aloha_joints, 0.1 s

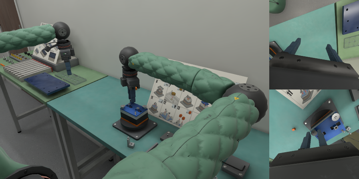R joints 87 21 -85 95 -93 94 115, 776 70 976, 0 0 -100, -67 -75 0, 24. L joints 103 63 -97 98 96 -93 -10, 785 460 1064, 0 0 -100, 71 71 0, 88. Torso joints 638. Camera 6 -388 1487, 77 44 -46, 47 -88 -5
[1.801, 1.102, -1.700, 1.710, 1.677, -1.625, -0.179, 0.80, 1.511, 0.367, -1.485, 1.655, -1.628, 1.633, 2.013, 0.22, 0.638]

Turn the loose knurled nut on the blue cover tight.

[1.801, 1.102, -1.700, 1.710, 1.677, -1.624, -0.179, 0.80, 1.516, 0.365, -1.492, 1.652, -1.624, 1.630, 1.533, 0.22, 0.638]
